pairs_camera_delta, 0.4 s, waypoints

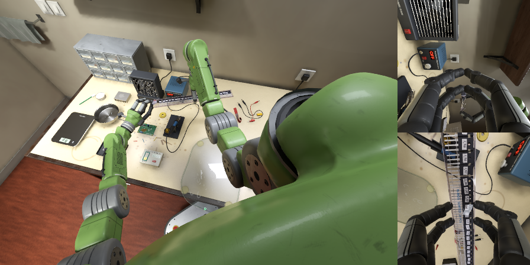R -7 -182 822, 2 49 87, -17 -86 48, 37, tips 17 -27 145, 18 26 145, -18 27 146, -18 -27 146. L -257 -154 807, 42 -79 45, 0 -49 -87, 0, tips 18 7 146, 18 -6 146, -18 -6 145, -18 8 145. Head -32 60. Camera 844, 0 -49 -87

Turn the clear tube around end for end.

R: position x=-16 y=+3 z=-4 rotation rx=-0.3 ry=-1.0 rz=+0.3 grip=-15 thumb thumb_x=+1 thumb_y=+37 thumb_z=-18 index index_x=+1 index_y=-48 index_z=-30 middle middle_x=+1 middle_y=-49 middle_z=-31 ring ring_x=+1 ring_y=+50 ring_z=-31 | L: position x=+19 y=-2 z=+2 rotation rx=+0.0 ry=+0.1 rz=+0.9 grip=+1 thumb thumb_x=+0 thumb_y=-2 thumb_z=-1 index index_x=+0 index_y=+4 index_z=-1 middle middle_x=+0 middle_y=+4 middle_z=-1 ring ring_x=+0 ring_y=-4 ring_z=-1
